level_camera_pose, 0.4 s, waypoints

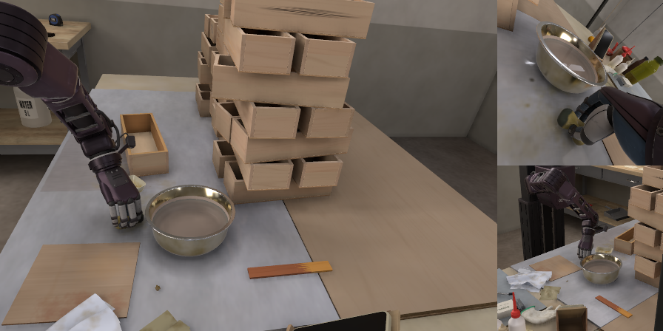R -209 493 583, 2 100 -1, 71 -2 -70, 12, tips 14 26 104, 18 51 105, 3 52 105, -11 49 102, -23 50 92. Camera 512, 5 50 87, 99 -10 0
R448623396502600499571498430012t500500500i500500500m500500500r500500500l500500500

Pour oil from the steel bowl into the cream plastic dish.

R446621396502600499571498430001t499500500i500498500m500499500r500497500l500498500
